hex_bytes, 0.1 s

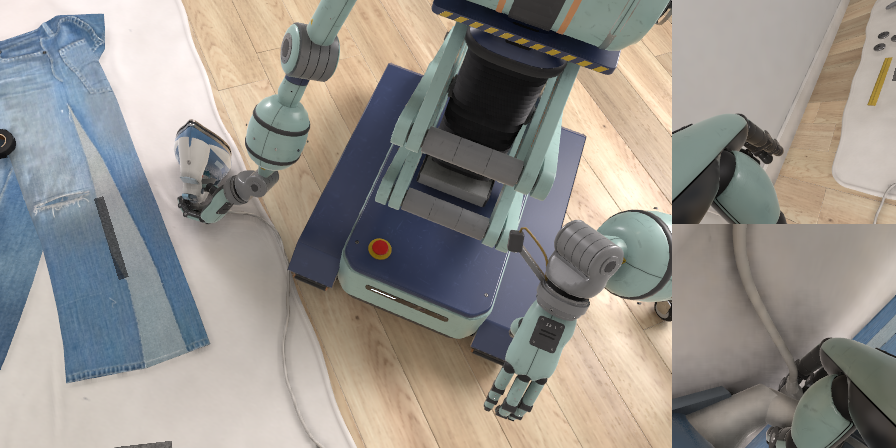R -222 1300 798, -78 31 55, -25 65 -71, 13, tips 16 32 123, 22 68 125, 4 52 124, -12 56 122. L 319 873 274, 0 100 0, 38 0 92, 96, tips 15 12 123, 21 -106 124, 4 -106 125, -13 -107 122. Camera 1347, 8 87 49, 100 -9 0

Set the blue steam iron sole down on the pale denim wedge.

7D57B281280E79D886FFE8028077F18037EC7F3800800800800800800800800800800800800000800800800800800800800800800800800800
